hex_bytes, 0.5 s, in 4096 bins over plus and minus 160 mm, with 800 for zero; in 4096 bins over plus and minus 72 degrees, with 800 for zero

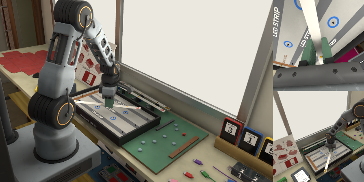R -91 604 1001, 0 100 0, -9 0 -100, 18. Base. Camera 698, 3 47 88, 100 -6 0

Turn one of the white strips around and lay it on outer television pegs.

764A5E9258007F8BCFFF9800800800
